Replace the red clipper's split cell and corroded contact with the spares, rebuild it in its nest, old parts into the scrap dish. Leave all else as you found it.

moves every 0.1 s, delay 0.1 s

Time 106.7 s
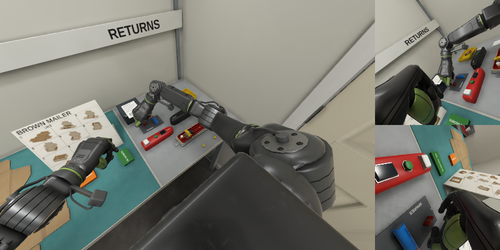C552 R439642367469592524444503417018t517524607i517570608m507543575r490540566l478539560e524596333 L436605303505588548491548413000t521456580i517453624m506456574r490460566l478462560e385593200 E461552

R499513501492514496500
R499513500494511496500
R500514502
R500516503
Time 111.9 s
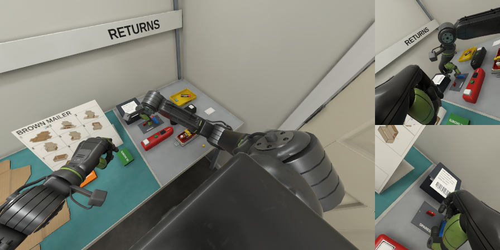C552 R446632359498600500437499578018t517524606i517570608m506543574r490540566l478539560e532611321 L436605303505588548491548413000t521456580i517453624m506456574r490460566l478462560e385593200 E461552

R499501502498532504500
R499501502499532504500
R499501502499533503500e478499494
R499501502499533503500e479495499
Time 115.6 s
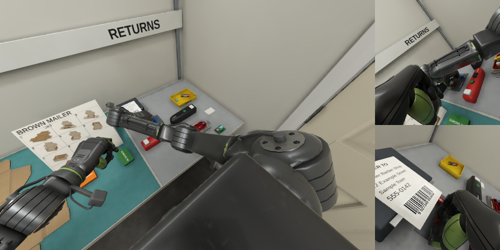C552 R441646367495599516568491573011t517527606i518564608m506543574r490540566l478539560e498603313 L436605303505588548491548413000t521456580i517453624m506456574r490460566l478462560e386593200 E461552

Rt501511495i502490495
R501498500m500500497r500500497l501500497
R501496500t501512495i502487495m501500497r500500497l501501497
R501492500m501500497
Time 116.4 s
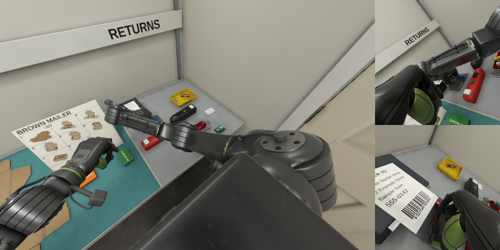C552 R441642368495599516568491573009t518529607i519563608m506543567r490540559l479539553e498602314 L436605303505588548491548413000t521456580i517453624m506456574r490460566l478462560e386593200 E461552

R501497499
hold
Rm500501498r499501499l500501499
R501499499
R502500495500497502500
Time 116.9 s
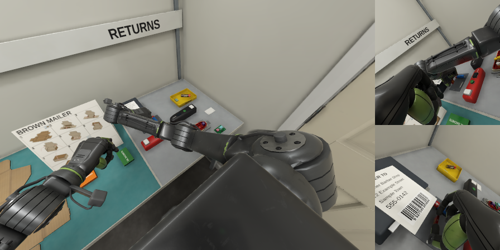C552 R441641368495599516568491573009t518529607i519563608m506544564r490541557l479541552e498602314 L436605303505588548491548413000t521456580i517453624m506456574r490460566l478462560e386593200 E461552

R504501491501494504500m500501500r500501499l500501499
R505502490501492504500
R505503490501491504500
R503506491501493503500
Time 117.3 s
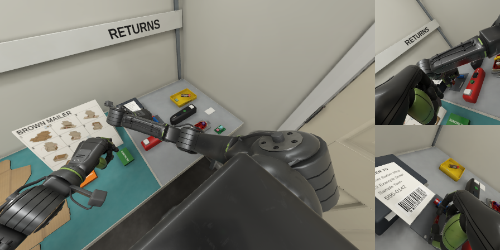C552 R441641365490598517563493578010t518529607i519563608m506545563r490542556l478542551e503606314 L436605303505588548491548413000t521456580i517453624m506456574r490460566l478462560e386593200 E461552

R502508494501497502500
R501505497500499501500
hold
hold
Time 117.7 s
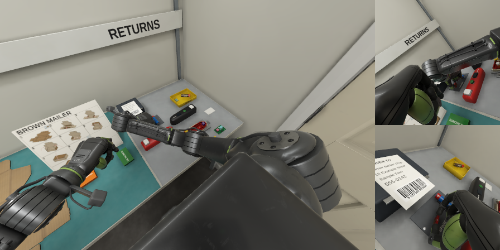C552 R442644362486598517557495582010t518529607i519563608m506545563r490542556l478542551e508610313 L436605303505588548491548413000t521456580i517453624m506456574r490460566l478462560e385593200 E461552

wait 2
R501500500
R501501500
hold
R501500499t502512494r500501500
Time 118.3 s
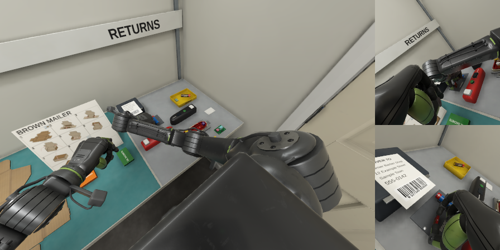C552 R442645362486598516557495582010t518529607i519563608m506545563r490542556l478542551e508610313 L436605303505588548491548413000t521456580i517453624m506456574r490460566l478462560e385593200 E461552

R501500499
R501501500
R501501500
hold
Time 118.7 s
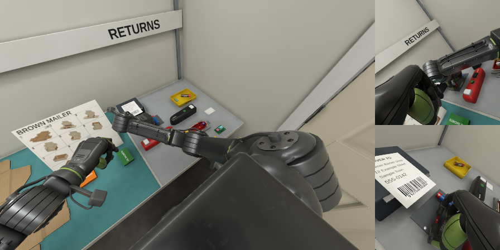C552 R442646362486598517557495582010t519529607i519563608m506545563r490543556l478542551e508610312 L436605303505588548491548413000t521456580i517453624m506456574r490460566l478462560e385593200 E461552

R501499500
hold
hold
hold
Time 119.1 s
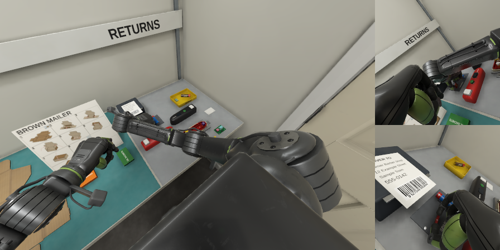C552 R442646362486598516557495582010t519529607i519563609m506545563r490543556l478542551e508610312 L436605303505588548491548413000t521456580i517453624m506456574r490460566l478462560e385593200 E461552

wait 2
R502499499502500502500
R503499498504500505500
R503500498504501506500
R502499499504501505500
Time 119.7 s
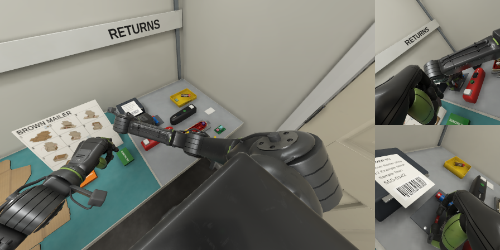C552 R442646362481596520558494582010t519529607i519563609m506545563r490543556l478542551e511612311 L436605303505588548491548413000t521456580i517453624m506456574r490460566l478462560e386593200 E461552

hold
R501500499501500501500
hold
hold
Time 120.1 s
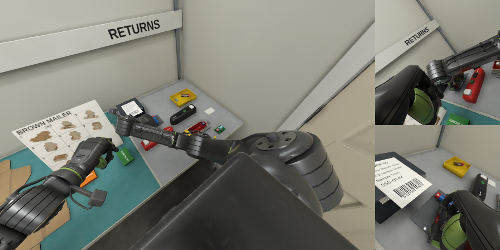C552 R442646362478595523558494581010t519529607i519563609m506545563r490543556l478542551e511613311 L436605303505588548491548413000t521456580i517453624m506456574r490460566l478462560e385593200 E461552

R501499500
hold
hold
R501500500
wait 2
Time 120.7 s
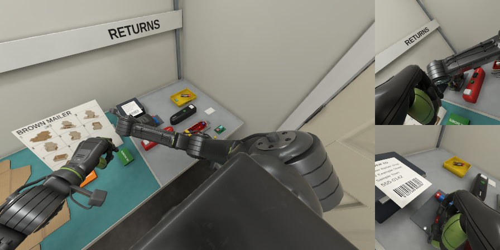C552 R442646362478595523558494581010t519529607i519563609m506545563r490543556l478542551e511613311 L436605303505588548491548413000t521456580i517453624m506456574r490460566l478462560e385593200 E461552

Rt500506497i500494497
Rt499500500i500499500
Rt500498500i500502500
Rt500495501i500504500
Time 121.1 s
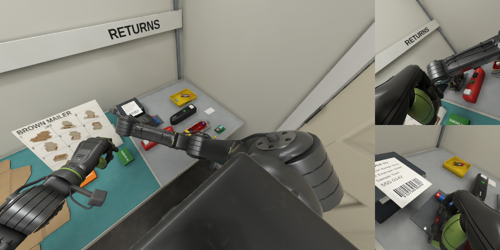C552 R442646362478595523558494581010t519529607i519563609m506545563r490543556l478542551e511613311 L436605303505588548491548413000t521456580i517453624m506456574r490460566l478462560e385593200 E461552

Rt499493501i499508500m500499503r500499502l500499501
Rt499496499i499506499m500499507r500499504l501497503
Rt498499499i498503499m500498508l500499504
Rm500499507r500499506l500499503
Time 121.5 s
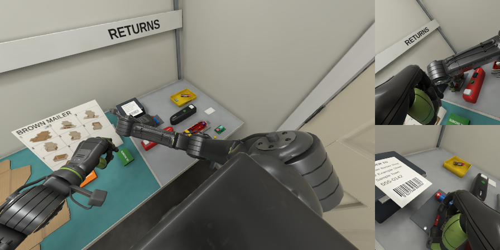C552 R442646362478595523558494581019t518523607i518570608m506544568r490542559l478540553e511613311 L436605303505588548491548413000t521456580i517453624m506456574r490460566l478462560e385593200 E461552

Rl501499506
Rm500501503r500499505
Rr500500502
Rm500500501r500500502
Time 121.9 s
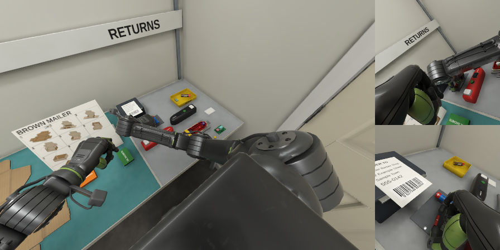C552 R442646362478595523558494581018t517524607i517570608m506544573r490541565l479539559e511613311 L436605303505588548491548413000t521456580i517453624m506456574r490460566l478462560e385593200 E461552

R501499500498500499500
R501500501496500496500
R500501501493501493500
R500502501491501491500
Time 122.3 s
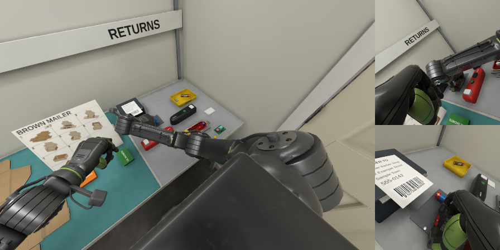C552 R442646362482597519558495581018t517524607i517570608m506543574r490541566l479539559e510612311 L436605303505588548491548413000t521456580i517453624m506456574r490460566l478462560e385593200 E461552

R500502501491501491500
R500502501493501493500
R500500500495501496500
hold
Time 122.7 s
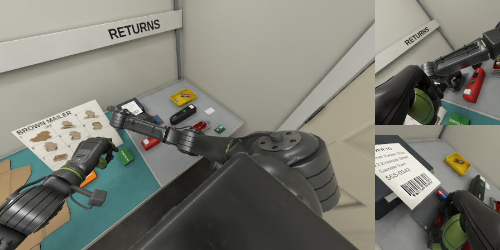C552 R442648362494600507559498580018t517524607i517570608m506543574r490541566l479539559e503607312 L436605303505588548491548413000t521456580i517453624m506456574r490460566l478462560e386593200 E461552

R502499500
hold
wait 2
R501498500t501505500i501495500
hold
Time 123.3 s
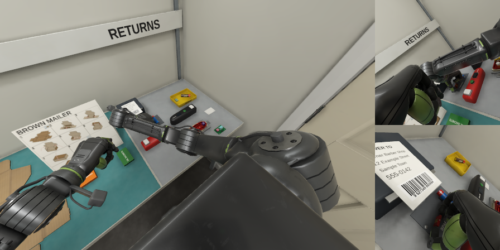C552 R442648362494600506560499580018t517524607i517570608m506543574r490541566l479539559e502607313 L436605303505588548491548413000t521456580i517453624m506456574r490460566l478462560e386593200 E461552

Ri500495500
Ri500495500
R501497499t500501500i501495500
R501495499t499499499i500498499
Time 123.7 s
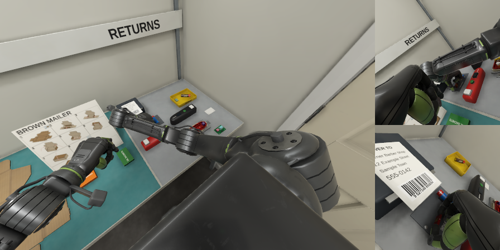C552 R442648362494600506560498580011t518528607i517565608m506543574r490541566l479539559e502606313 L436605303505588548491548413000t521456580i517453624m506456574r490460566l478462560e386593200 E461552

R501492500t500505497i501495497m500500498r500500498l500501498
R501490500t501511495i502491495m500500497r500500497l500500497
R501488500i502491495m500500497
R501488500t501512495i502488494m500500497r500500497l501500497
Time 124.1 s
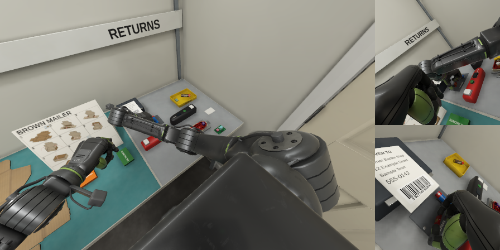C552 R442645362494600506560498580010t518528606i518563607m506543572r490541564l479539558e502606313 L436605303505588548491548413000t521456580i517453624m506456574r490460566l478462560e386593200 E461552

Rt501512495i502487494m500500497r500500497
R501497499m500500497l501501498
Rm500500497r500500497l500500498
hold
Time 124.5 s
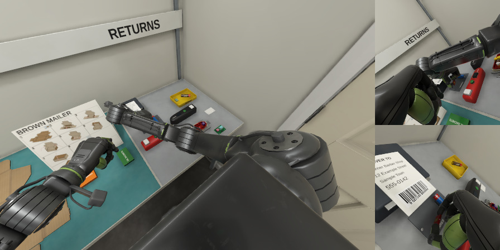C552 R442642362494600506560498580009t518529607i519563608m506543568r490541561l479540554e502605314 L436605303505588548491548413000t521456580i517453624m506456574r490460566l478462560e386593200 E461552

Rm500500497r500501497l500500498
hold
R502492500
R502478500m500501498r499501498l500501499
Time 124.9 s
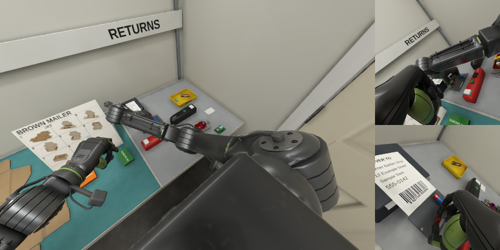C552 R442642362494600506560498580009t518529607i519563608m506543565r491541558l479540552e502605314 L436605303505588548491548413000t521456580i517453624m506456574r490460566l478462560e386593200 E461552

R507467500500497500500
R516464500500491500500e510507501
R534473501500484500500e525524490
R552488502500476500500m500501499r500501499l500501500e551531494
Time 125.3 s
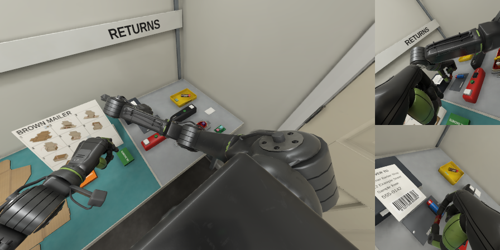C552 R446629362493600506552499585010t518529607i519563608m506544563r490542556l479541551e507609314 L436605303505588548491548413000t521456580i517453624m506456574r490460566l478462560e386593200 E461552

R563497502501471500500e574526502
R566500502500469500500e584517504
R564500501500469500500e586507501
R563499500500469500500
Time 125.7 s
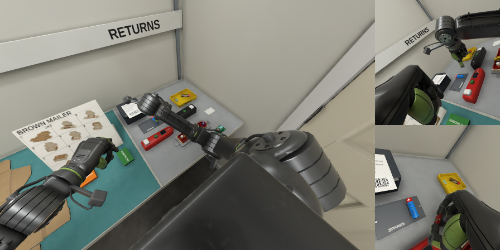C552 R469628363492600503518498598010t518529607i519563608m506545562r490543556l478541551e532617314 L436605303505588548491548413000t521456580i517453624m506456574r490460566l478462560e385593200 E461552

R563499500500469500500
R563499500500469501500
R562499500500469501500
R561499500500469500500
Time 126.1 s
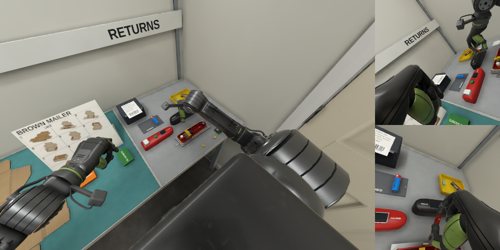C552 R496628363492600499472498596010t518529607i519563608m506545562r490543556l478541551e570612311 L436605303505588548491548413000t521456580i517453624m506456574r490460566l478462560e385593200 E461552

R551507500500474500500e554469475
R535520500500483501500
R520529499500491501500
R508530499500496500500
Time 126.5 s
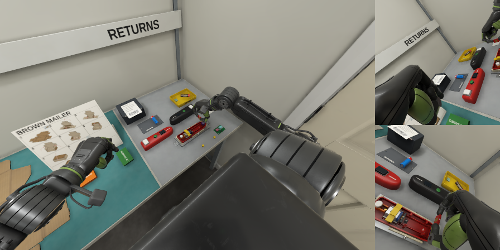C552 R516632363492600496439498579010t518529607i519563608m506545562r490543556l478541551e594600300 L435605303505588548491548413000t521456580i517453624m506456574r490460566l478462560e384593200 E461552

R501522499
R499510499
hold
hold
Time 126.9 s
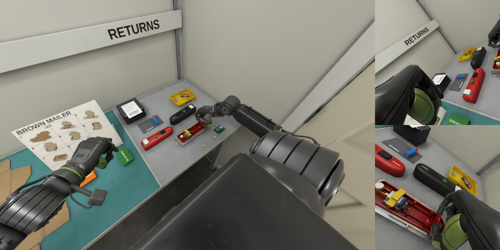C552 R519641363492600496436498576010t518529607i519563608m506545562r490543556l478541551e595602297 L435605303505588548491548413000t521456580i517453624m506456574r490460566l478462560e385593200 E461552

hold
hold
R499498498
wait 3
R500500498
R499502498
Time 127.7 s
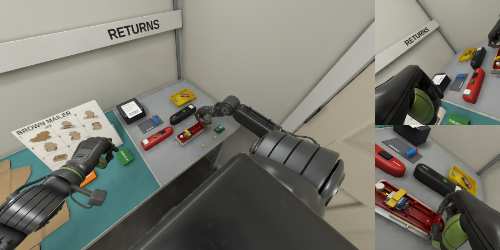C552 R518641363493600496436498577010t518529607i519563608m506545562r490543556l478541551e594602297 L436605303505588548491548413000t521456580i517453624m506456574r490460566l478462560e385593200 E461552

R499503498500501500500
R500502499
R500501499
R500501499
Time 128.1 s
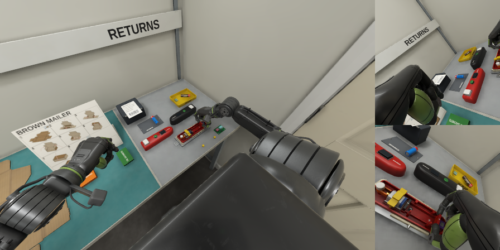C552 R518643363492600496436498577010t518529607i519563608m506545562r490543556l478541551e594602296 L436605303505588548491548413000t521456580i517453624m506456574r490460566l478462560e385593200 E461552

R500501499
R500502499
R500502499
R499502499
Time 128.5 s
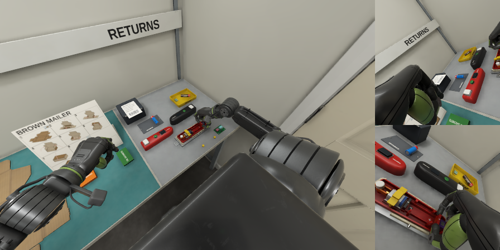C552 R518644363493600496436499577010t518529607i519563608m506545562r490543556l478541551e594603296 L436605303505588548491548413000t521456580i517453624m506456574r490460566l478462560e385593200 E461552

R499501499
hold
R500499499
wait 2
Rt501506498i501493497
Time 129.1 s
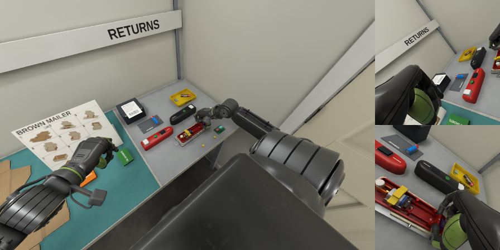C552 R518645363493600496436498577010t518529607i519563608m506545562r490543556l478541551e594603296 L436605303505588548491548413000t521456580i517453624m506456574r490460566l478462560e385593200 E461552

Rt501500500i500499500
Rt500498500i500502500
Rt499495501i499504500
Rt499495500i500505500
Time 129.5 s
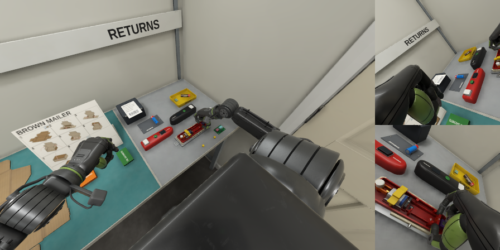C552 R518645363493600496436498577013t519527607i518566608m506545562r490543556l478541551e594603296 L436605303505588548491548413000t521456580i517453624m506456574r490460566l478462560e385593200 E461552

hold
Rt499497500i500502500
Rt500499500
R500492499
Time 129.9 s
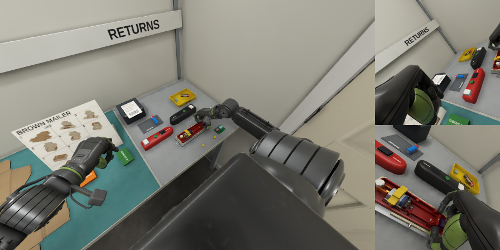C552 R518645363493600496436498577019t518523607i518569608m506545562r490543556l478541551e594603296 L436605303505588548491548413000t521456580i517453624m506456574r490460566l478462560e385593200 E461552

R500479499
R498467499501499500500t500501500m500499504r500499504l500499502
R494460500501498499500i499500499m500498507l501498505
R483465501503491500500t499501499m500499508r500498507l500499504
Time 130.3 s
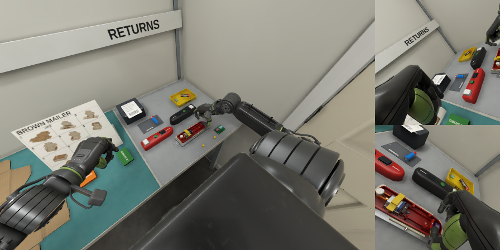C552 R518635363493600496436498577018t518523607i518569608m506545564r490542558l478541552e595601298 L435605303505588548491548413000t521456580i517453624m506456574r490460566l478462560e385593200 E461552

R468478504507479501500m500499507
R456491506509470501500m500500505r500501503l500500502
R451496507510467501500r500500502
R450498507511467501500r500500502e466506530
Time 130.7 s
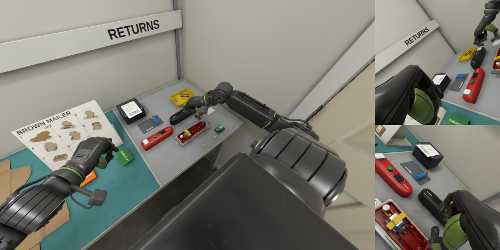C552 R503627366493600504415492551017t517524606i517569607m506543573r490541563l478540556e591595310 L435605303505588548491548413000t521456580i517453624m506456574r490460566l478462560e385593200 E461552

R449499507511467502500m500500501l500500502e459513526
R449499506511467502500r500500502e454512525
R450499506511467502500r500499501e451509524
R450499507511467502500l501500501e447506522
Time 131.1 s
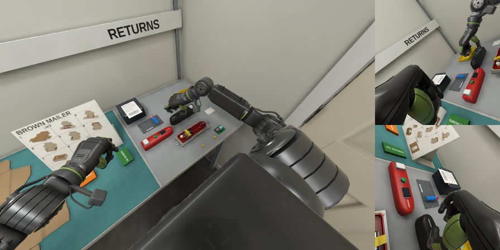C552 R482627369487598514401486503017t517524606i517569607m506543574r490541566l478540558e575599322 L436605303505588548491548413000t521456580i517453624m506456574r490460566l478462560e385593200 E461552

R450499507511467502500
R451500507512467501500
R453502507512467501500l500499501
R463510505509473501500
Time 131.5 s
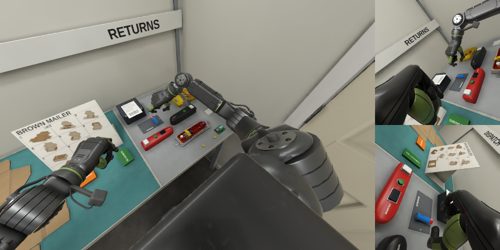C552 R460628373477595520412489454017t517524606i517569607m506543574r490540566l479540559e551599331 L436605303505588548491548413000t521456580i517453624m506456574r490460566l478462560e385593200 E461552

R477524502505485501500
R490532500503495501500
R498529500
R501519500
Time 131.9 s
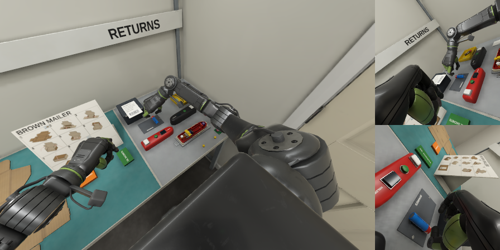C552 R451640374472594521423492437017t517524606i517569607m506543574r490540566l478539560e536599332 L436605303505588548491548413000t521456580i517453624m506456574r490460566l478462560e385593200 E461552

R501508500
R500501499500500500500
hold
R501498499
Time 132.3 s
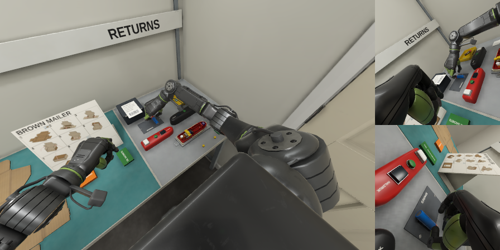C552 R451642375472594521423491437017t517524606i517569607m506543574r490540566l478539560e535600331 L436605303505588548491548413000t521456580i517453624m506456574r490460566l478462560e385593200 E461552

R501499499
R501502500
R500505500
R500505500
R500504499
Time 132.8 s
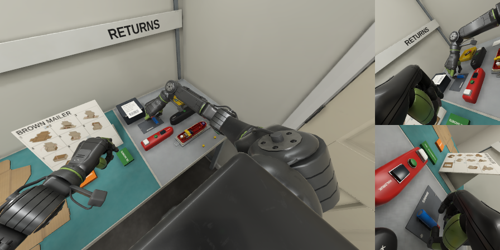C552 R451643375472594521423491437017t517524606i517569607m506543574r490540566l478539560e535600331 L436605303505588548491548413000t521456580i517453624m506456574r490460566l478462560e385593200 E461552

R500504499
R500505499
R501505499500501500500
R501504499
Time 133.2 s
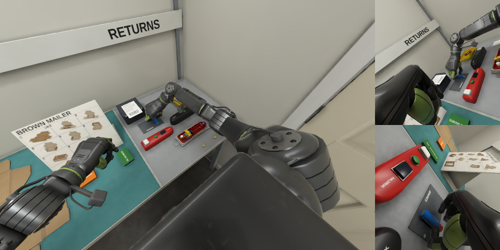C552 R451646375472594521423491437017t517524606i517569607m506543574r490540566l478539560e534601331 L436605303505588548491548413000t521456580i517453624m506456574r490460566l478462560e385593200 E461552

R501504499
R500503499
hold
hold
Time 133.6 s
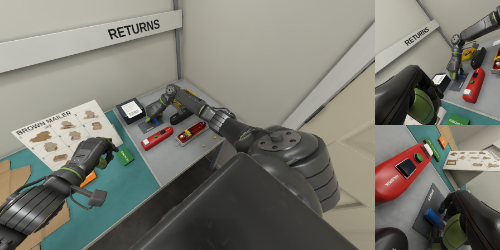C552 R451648375472594521423491437017t517524606i517569607m506543574r490540566l478539560e534602330 L436605303505588548491548413000t521456580i517453624m506456574r490460566l478462560e385593200 E461552

R501499499t500501500i500499500
Rt500505500i500495500
hold
Ri500495500
Rt500498500i501495500
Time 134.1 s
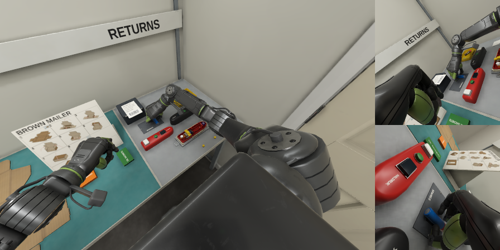C552 R451648375472594522423491437011t517528606i518565607m506543574r490540566l478539560e534602330 L436605303505588548491548413000t521456580i517453624m506456574r490460566l478462560e385593200 E461552

Ri501495500
Ri500495500
Ri500495500
Ri500495500
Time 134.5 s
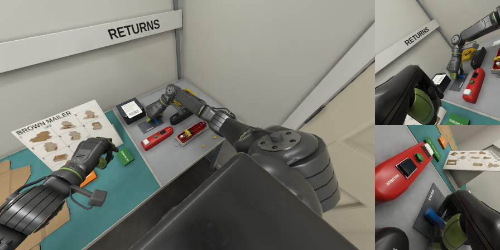C552 R451648375472594521423491437011t517526606i518559608m506543574r490540566l478539560e534602330 L436605303505588548491548413000t521456580i517453624m506456574r490460566l478462560e385593200 E461552

Ri500499500
Rt500503499i500498498m500500499l501500499
Rt501506498i501496497m500500497r500500498l501501498
Rt501509497i502492495r500500497l501500497
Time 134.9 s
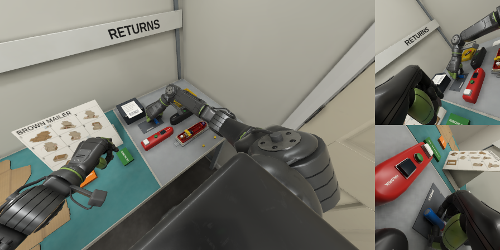C552 R451648375472594522423491437008t517527606i518557607m507543574r490540566l479539559e534602330 L436605303505588548491548413000t521456580i517453624m506456574r490460566l478462560e385593200 E461552

Rm500500497r500500497l501500497
Rt501508497i502489495m500500497r500500497l501500497
R500499499m500500497r500500497
R500497499m500500497r500500497l500500498
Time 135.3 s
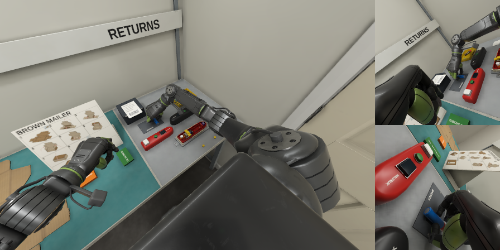C552 R451648375472594522423491437006t518530607i519559609m507543569r490540561l479539555e534601330 L436605303505588548491548413000t521456580i517453624m506456574r490460566l478462560e385593200 E461552

R500495498t500506496i501489494m500500497r500500497l500500498
R500491499
R500482499m500500497r500501498l500501498
R500471499
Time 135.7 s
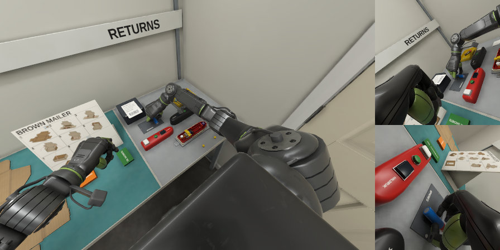C552 R451646375472594521423491437006t518530608i519559609m507543566r490540559l479539553e534601330 L436605303505588548491548413000t521456580i517453624m506456574r490460566l478462560e385593200 E461552

R504462498500501500500
R508456497501504500500m500501498r500501498l500501499
R519465494502513499500
R532482490503524497500
